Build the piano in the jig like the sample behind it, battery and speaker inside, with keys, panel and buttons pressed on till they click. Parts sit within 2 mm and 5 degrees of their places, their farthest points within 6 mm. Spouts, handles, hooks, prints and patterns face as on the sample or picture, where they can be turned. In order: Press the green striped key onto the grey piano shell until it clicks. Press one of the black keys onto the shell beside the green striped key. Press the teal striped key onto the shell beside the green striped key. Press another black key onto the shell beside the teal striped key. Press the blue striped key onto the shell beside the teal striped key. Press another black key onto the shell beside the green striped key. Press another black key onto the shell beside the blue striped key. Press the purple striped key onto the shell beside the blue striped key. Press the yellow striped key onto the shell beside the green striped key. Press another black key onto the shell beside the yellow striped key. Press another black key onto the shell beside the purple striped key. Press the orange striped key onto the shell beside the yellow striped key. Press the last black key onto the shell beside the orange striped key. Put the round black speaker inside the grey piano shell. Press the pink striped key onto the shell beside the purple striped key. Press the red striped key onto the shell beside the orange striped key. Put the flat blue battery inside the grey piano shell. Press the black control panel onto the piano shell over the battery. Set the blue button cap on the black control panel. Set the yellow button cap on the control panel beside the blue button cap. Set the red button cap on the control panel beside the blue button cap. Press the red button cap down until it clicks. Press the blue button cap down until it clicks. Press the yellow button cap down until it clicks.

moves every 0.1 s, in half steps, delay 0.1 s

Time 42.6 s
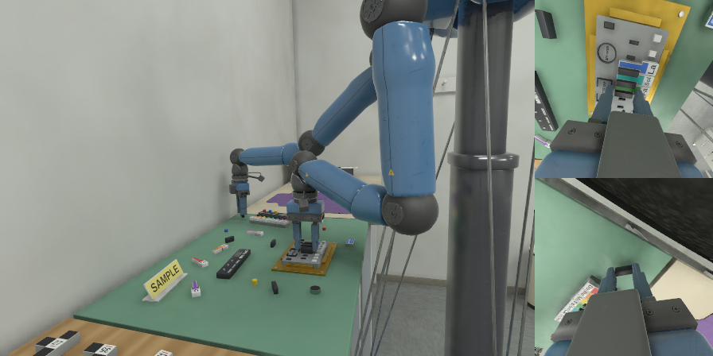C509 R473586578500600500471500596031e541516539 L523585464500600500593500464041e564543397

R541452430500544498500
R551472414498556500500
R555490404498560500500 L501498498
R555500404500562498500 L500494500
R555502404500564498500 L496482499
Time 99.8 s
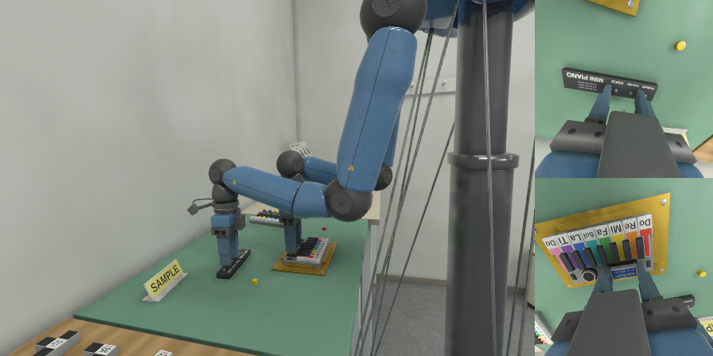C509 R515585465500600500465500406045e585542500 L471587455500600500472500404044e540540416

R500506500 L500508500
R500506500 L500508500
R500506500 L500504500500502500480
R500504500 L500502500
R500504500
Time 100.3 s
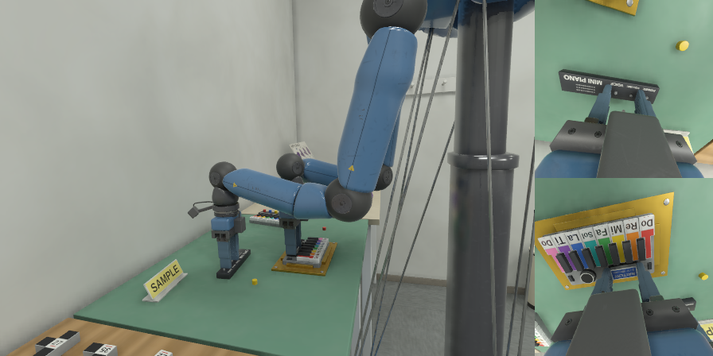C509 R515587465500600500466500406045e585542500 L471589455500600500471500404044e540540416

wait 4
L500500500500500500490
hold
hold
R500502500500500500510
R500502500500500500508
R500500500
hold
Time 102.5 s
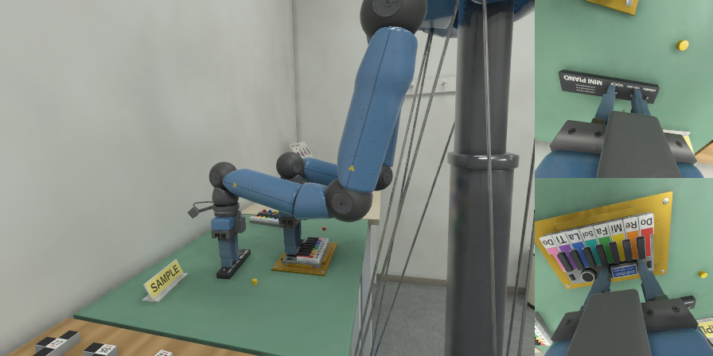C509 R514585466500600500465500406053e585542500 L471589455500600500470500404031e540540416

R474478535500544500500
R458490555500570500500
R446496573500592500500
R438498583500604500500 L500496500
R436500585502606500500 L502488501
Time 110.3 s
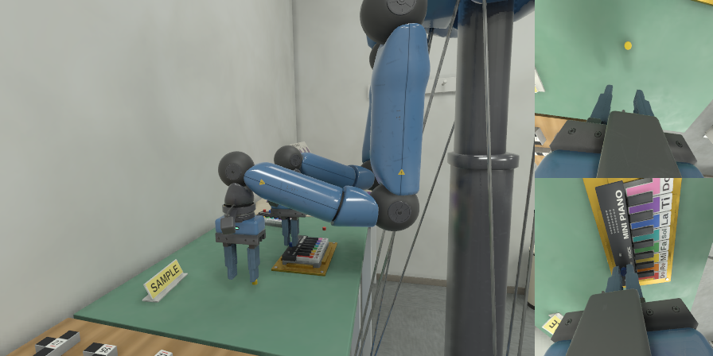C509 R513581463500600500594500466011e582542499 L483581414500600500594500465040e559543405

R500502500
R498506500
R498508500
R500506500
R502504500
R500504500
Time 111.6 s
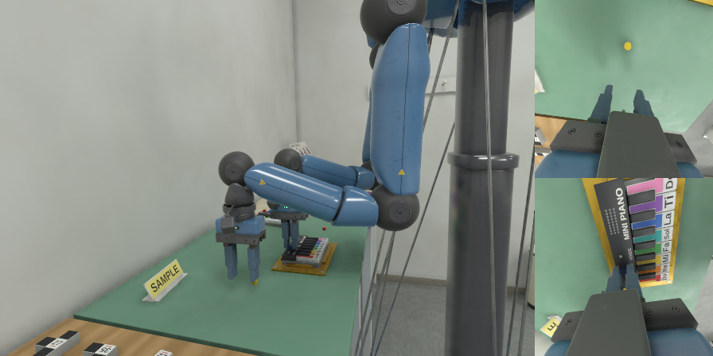C509 R513583463500600500594500466011e582542499 L483581414500600500594500465036e559543405

L504500516
L506498517
L507498519
R502496501 L505500519
R507488511 L504500517
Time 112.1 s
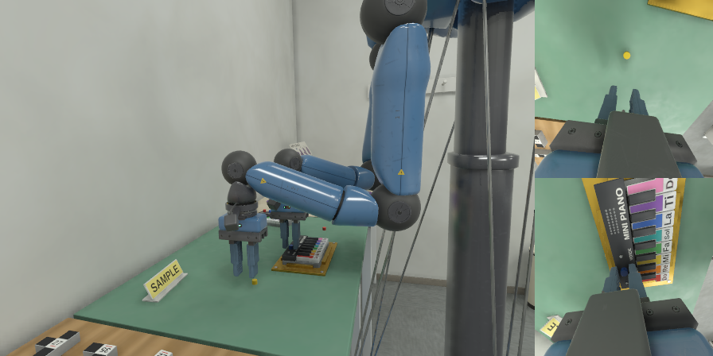C509 R513583463500600500594500466019e582542499 L484580419500600500594500465026e560543405

R514482525 L506500517
R530488555 L507500519
R547496583 L507500519
R558498605 L507498519
R563500614 L507498519
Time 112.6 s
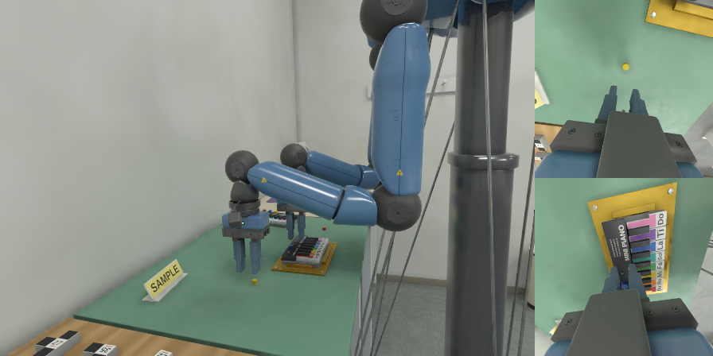C509 R519581475500600500594500466019e591543504 L485581424500600500594500465026e560543405

R565500616 L504500517
R565500616 L504500517
R563502616 L504504517
R563502614 L504510517
R556500604 L506522515
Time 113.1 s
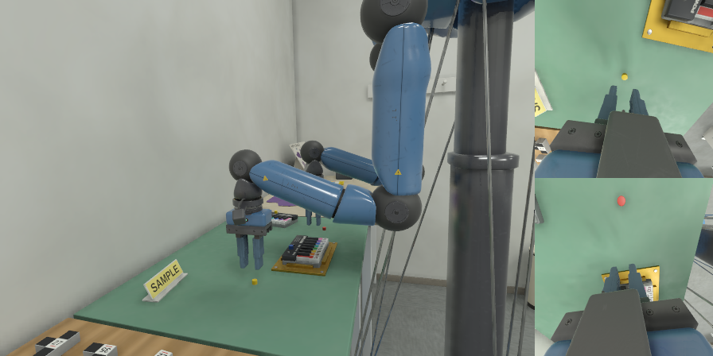C509 R537580507499600499594500466019e615541506 L487581429500600500594500465026e560543405

R546500588 L505530513
R531500558 L502524508
R515502529 L501514504
R505502513 L500506502
L500502500
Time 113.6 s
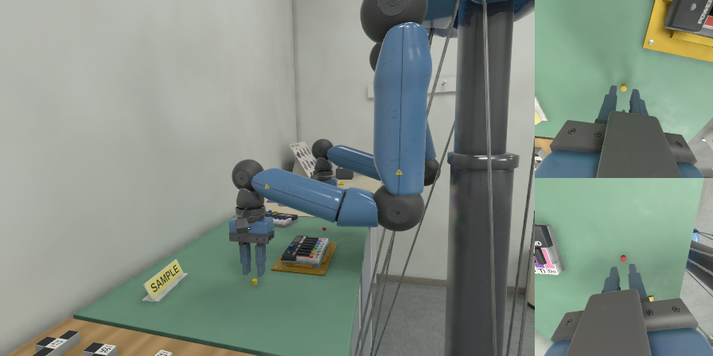C509 R548580526499600499594500466019e620539496 L488587432500600500594500465026e561543404

hold
hold
L500504500
L500512500
L500518500
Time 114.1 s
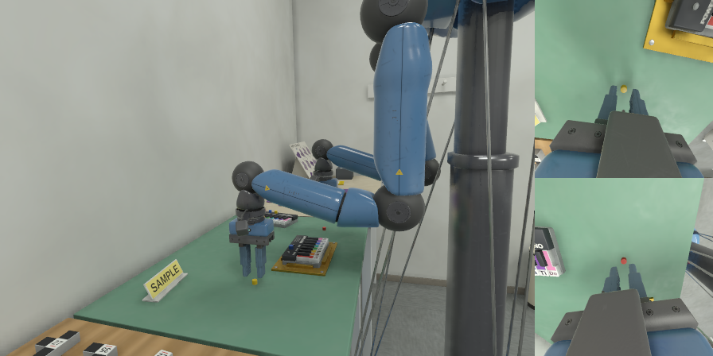C509 R548581527500600500594500466019e620539496 L488588432500600500594500465026e561543404

L500518500
L500514500
L500510500
hold
hold
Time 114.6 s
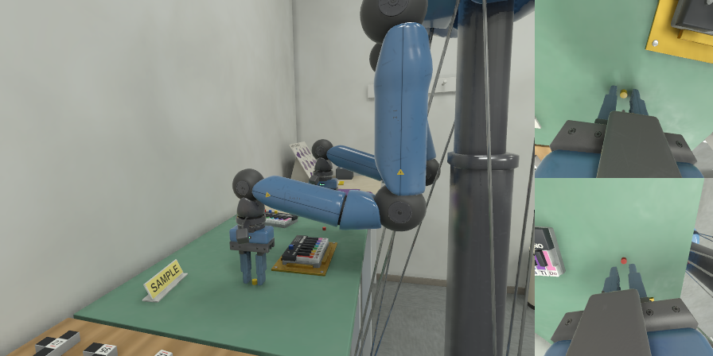C509 R548581527500600500594500466019e620539496 L488592432500600500594500465026e562543404

L500500500502498500481
hold
L500500500500500500500
hold
hold
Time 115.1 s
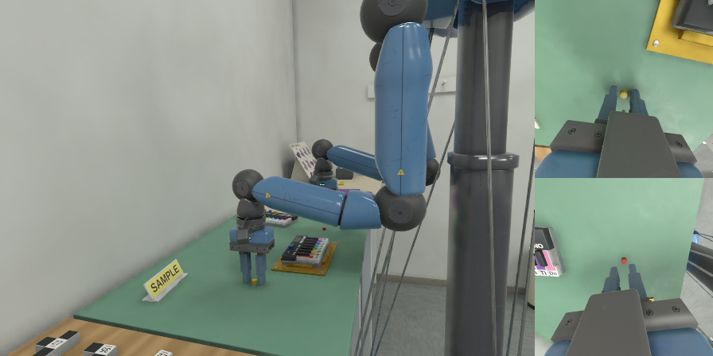C509 R548581527500600500594500466019e620539496 L488592432500600500594500465019e562543404

hold
hold
hold
R500498500500502500506 L506488507
L512474518
L528456540
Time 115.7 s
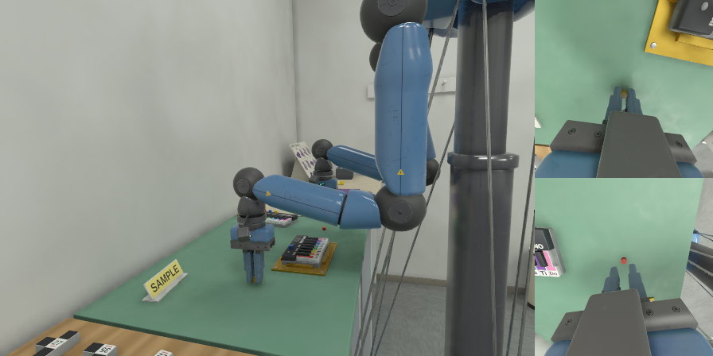C509 R548580527500600500594500465019e620540496 L489590433500600500594500465012e562543404

L547442565
L562452584
L570474594
R500504500 L571490598
R500512500 L568498595
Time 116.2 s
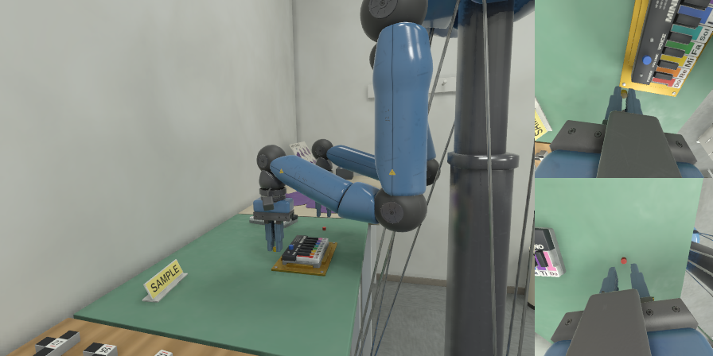C509 R548581527500600500594500465025e620540497 L503580454499600500594500465012e562543403

R500522500 L556506579
R500528500 L543512558
R502524500 L525510533
R500514500 L509506512
R500506498 L501504504
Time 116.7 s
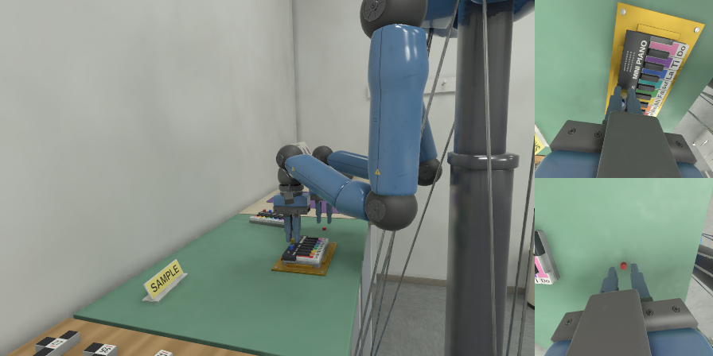C509 R548587527500600500594500465025e621539496 L515581470500600500594500465012e559543406

L500502500500498500500
R500500500
hold
hold
hold
R500504500 L500502500500502500500
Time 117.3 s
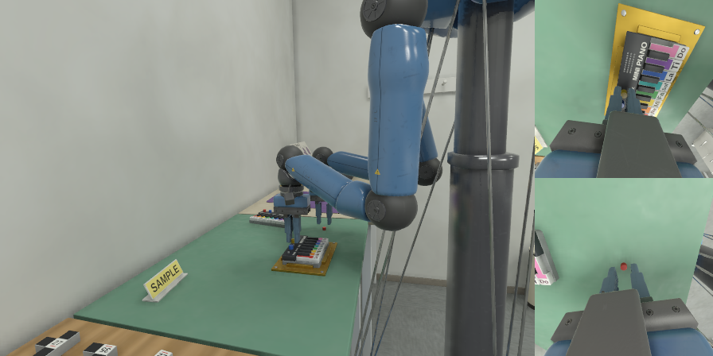C509 R548587527500600500594500465025e621539496 L515582470500600500594500466012e559543406

R500510500 L500504498
R500516500 L501506498
R500520500 L502506500
R500516500 L500506500
R500510500500500498481 L500504500
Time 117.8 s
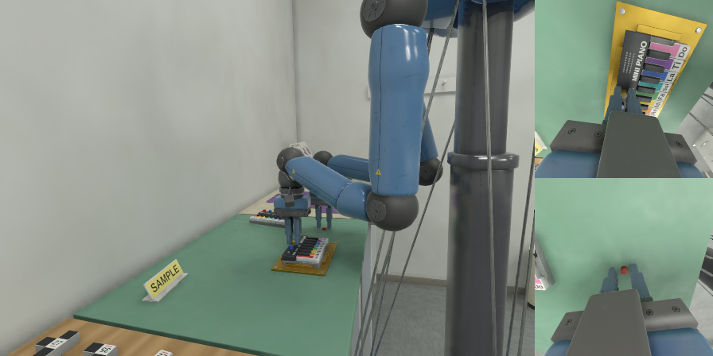C509 R548591527500600500594500465025e621539496 L515583470500600500594500465012e559543405

L500504500
hold
R500500500
hold
hold
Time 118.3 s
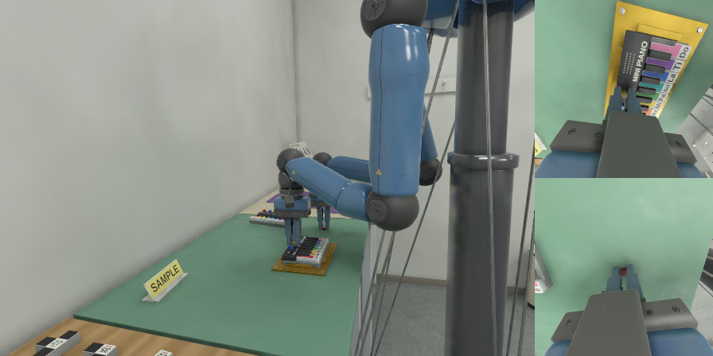C509 R548592527500600500594499465012e621539496 L515583470500600500594500465012e559543405

hold
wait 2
R500490500 L500502500500500500510
R500476500 L500500500500500500508
R500456500
R498442500
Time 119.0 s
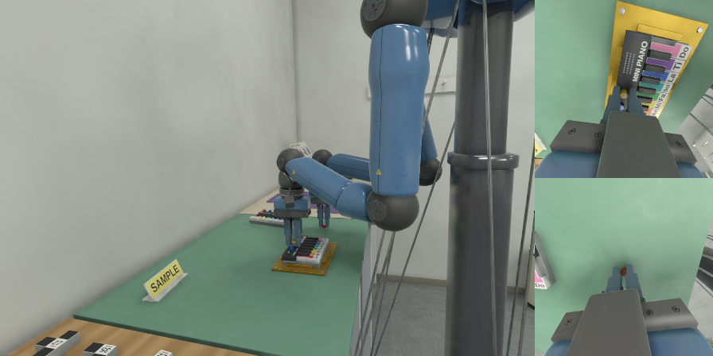C509 R548588527500600500594500465011e621539496 L515584470500600500594500465021e559543405

R497452497
R496474491
R487490472
R476498452 L500496500
R466500434 L496486491500494500500
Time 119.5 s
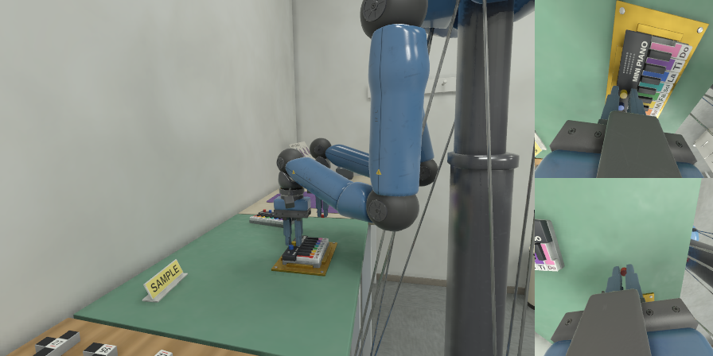C509 R545579523501600500594499465011e619540498 L515583469500600500594500465020e559543405

R456500420 L492480475500484500500
R454500412 L482488445500468500500
R454500410 L472496418500452500500
R452500411 L467498399500440500500
R452500411 L465500389500434500540
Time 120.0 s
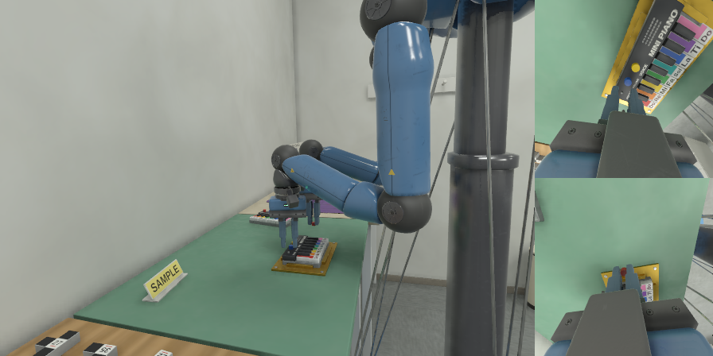C509 R533580500501600500594500465011e611542507 L510580455500600501600500494020e563543401

R454500410 L464500385500432500540
R454500412 L464500385498430500540
R452500413 L464502385498430500540
R452500413 L462500386498432500540
R452500413 L462500386498432500540
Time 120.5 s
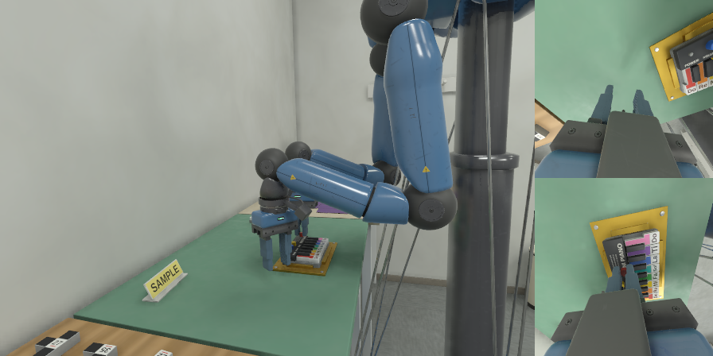C509 R520580475501600500594500465011e593543505 L500580424500600501582499557045e574542400

R455500416 L462500388498432499540
R463504431 L467500397498438499527
R474508451 L473500414498450500500
R486506475 L482500445498466500500
R496504491 L491500471496482501500
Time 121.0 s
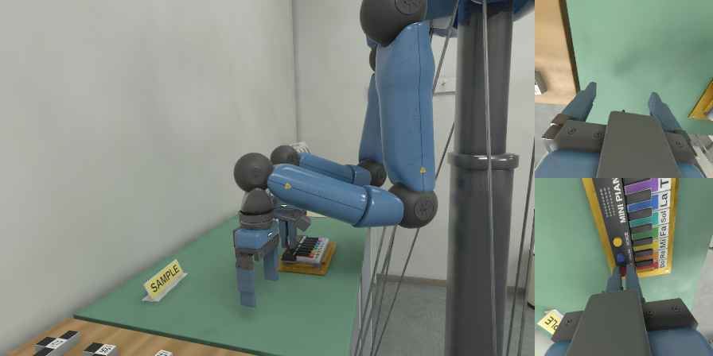C509 R510581457501600500594499465011e578541496 L492581397500600501540499592094e569542406

R500502498500498502500
L498498499
R500500502500500500500 L498500500500500500500
hold
R500500500
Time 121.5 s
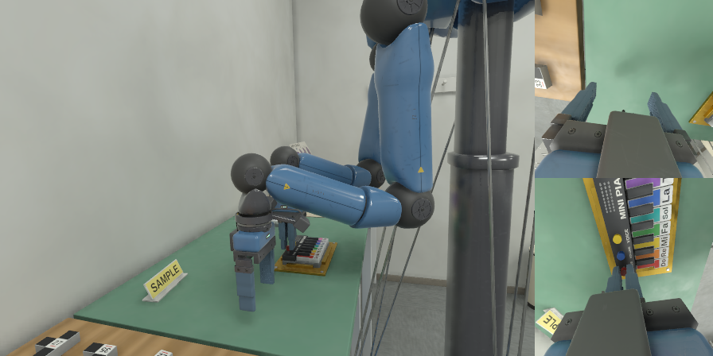C509 R510581457500600500594500465011e578540495 L491581395500600500535500594094e567543407

L500498500
hold
hold
hold
R502502501
R502504501500498500500
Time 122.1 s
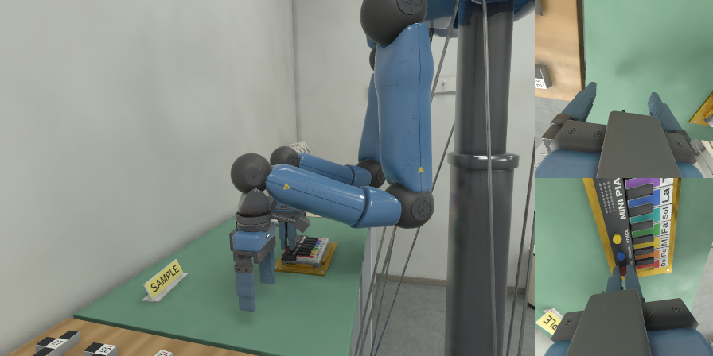C509 R510581457500600500594500465011e578540495 L491580395500600500535500594094e567543407

R500506500
R500506500
R500504500
R500504500
R500504500
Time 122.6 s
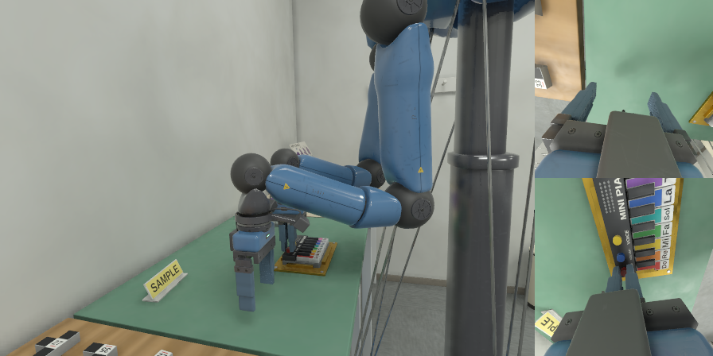C509 R510583457500600500594500466011e578540496 L491581395500600500535500594094e567543407

R500504500
hold
hold
R500502500500500500510
R502502500500500500508
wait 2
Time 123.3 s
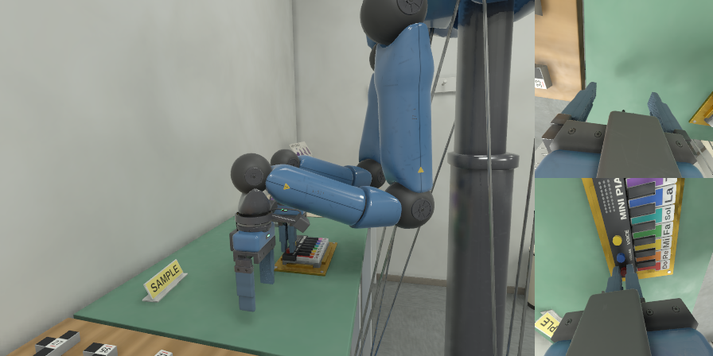C509 R510583457500600500594500466017e578540496 L491581395500600500535500594094e567543407

R500496500
R500490502
R500488500
R500488500
R500490500
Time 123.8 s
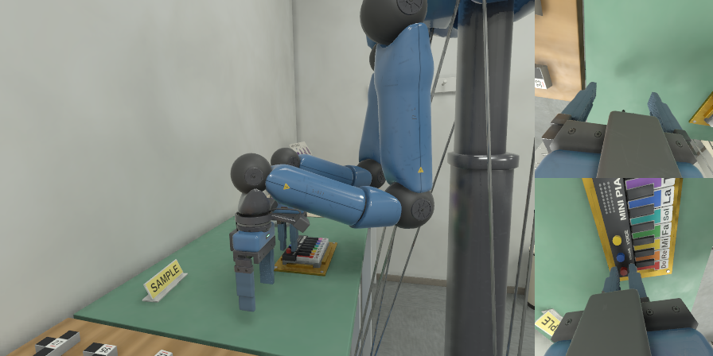C509 R511582457500600500594500466019e578540496 L491581395500600500535500594094e567543407

hold
hold
R500500500500500500481
hold
hold
hold
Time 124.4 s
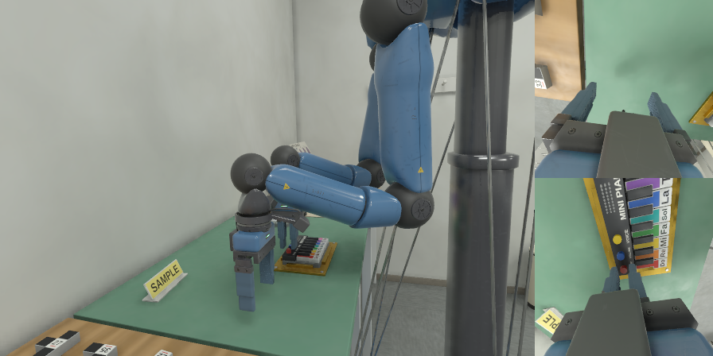C509 R511581457500600500594500466015e578540495 L491581395500600500535500594094e567543407

hold
hold
R500500500
R500506500
R500516500
R500524500
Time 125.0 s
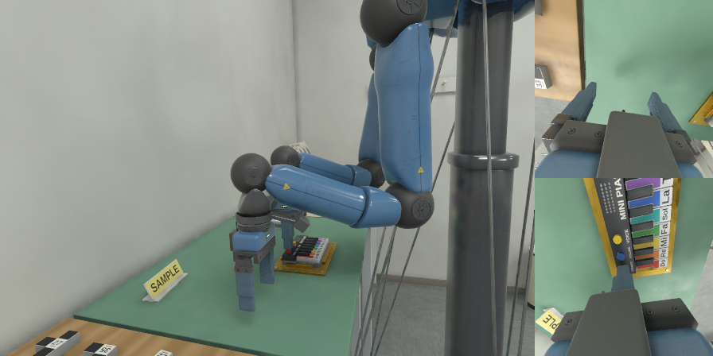C509 R510581457500600500594500466000e578540495 L491581395500600500535500594094e567543407

R500532502
R502534501
R500530502
R500516502
R503500503
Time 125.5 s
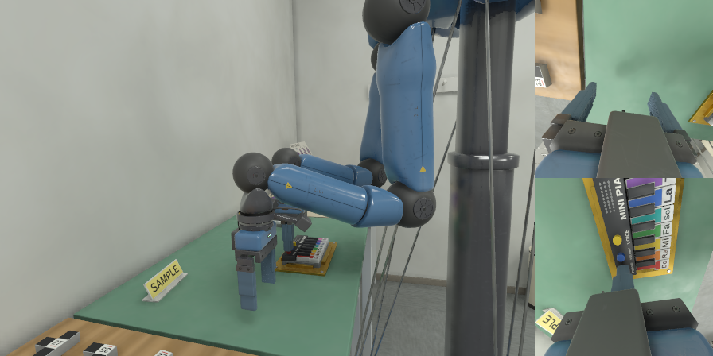C509 R510582457499600500594501466000e578540496 L492580395500600500535500594094e567542407

R504494509
R509490518 L500498500
R513492530
R514498534
R507506521
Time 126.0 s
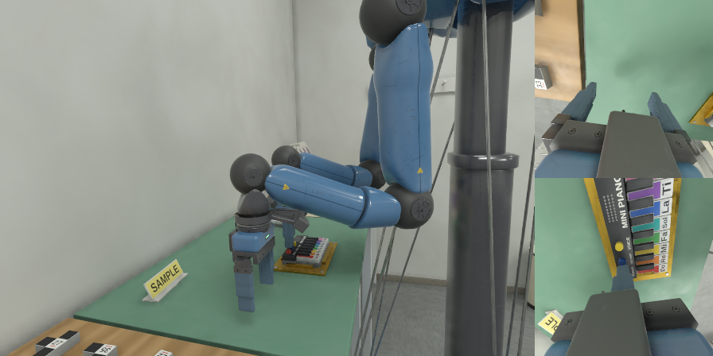C509 R512581461500600500594500466000e580541497 L491581395500600500535500594094e567543407

R501514506
R498524500
R498532500
R500534500
R498530500
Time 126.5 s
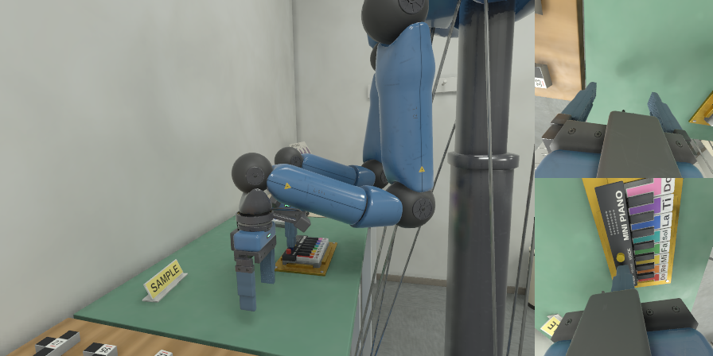C509 R513582463499600500594501466000e582541499 L491580395500600500535500594094e567542407

R498516500
R500500502
R502494508
R506490517
R511492528
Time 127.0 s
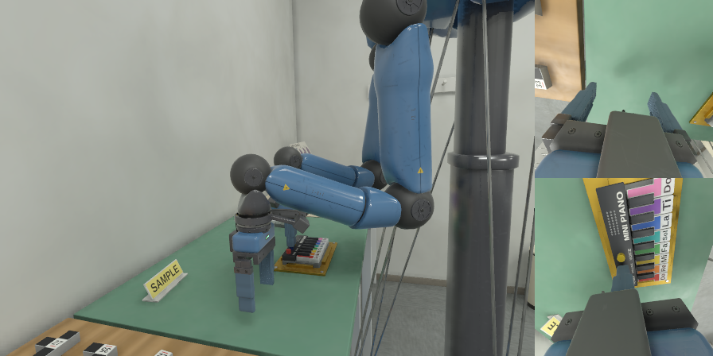C509 R513582464500600500594500466000e582542499 L491581395500600500535500594094e567543407

R514500534
R510508522
R502514508
R500522500
R500532500
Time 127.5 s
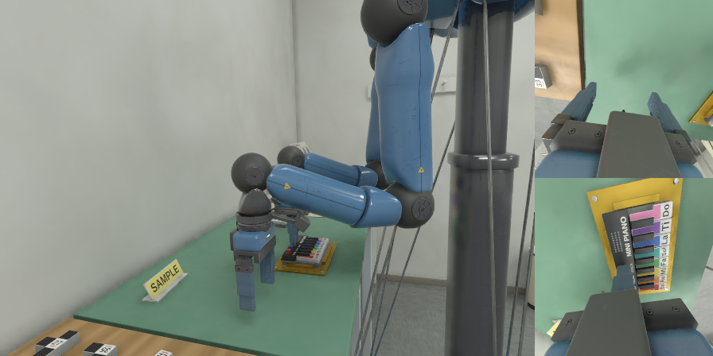C509 R515582470500600500594500466000e586542502 L491580395500600500535500594094e567543407

R500532500
R500532500
hold
hold
R500506502
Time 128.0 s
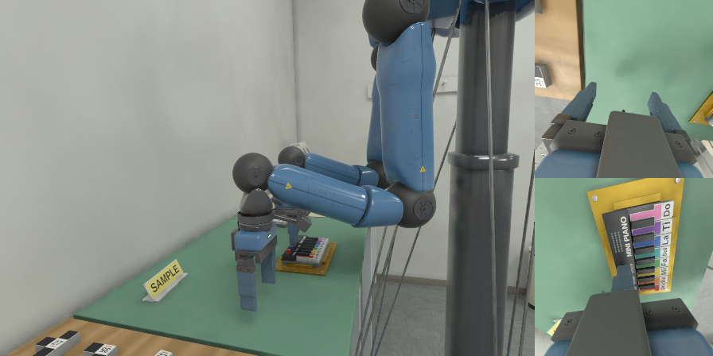C509 R515582470499600500594501466000e586542502 L492580395500600500535500594094e567542407

R502482508
R509464531
R520462557500500500540
R534480589500500502540
R541494611500500502540
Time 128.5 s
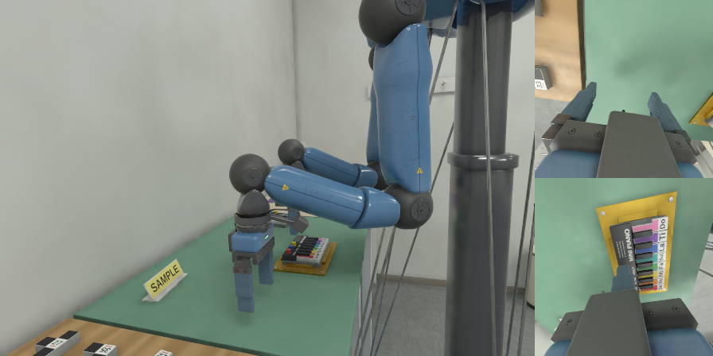C509 R517577477500600500594500466000e589543503 L490581395500600500535500594094e567543407

R544500621500500500540
R542500622500500500540
R537498610502500500540
R533498593504500499540
R521500561502500500540
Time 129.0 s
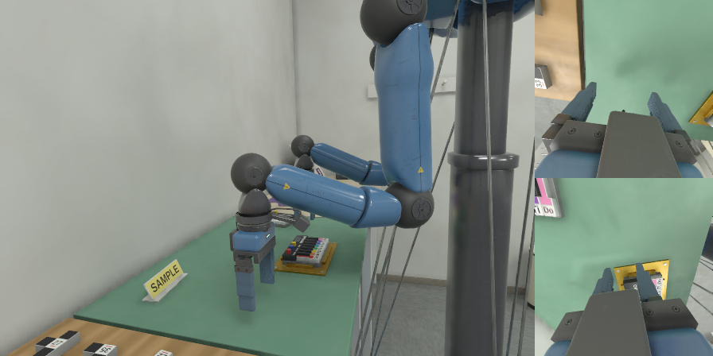C509 R529576508499600499594500466049e605543506 L491580395500600500535500594094e567543407

R509500531502500500530
R503500512
hold
hold
R500500500
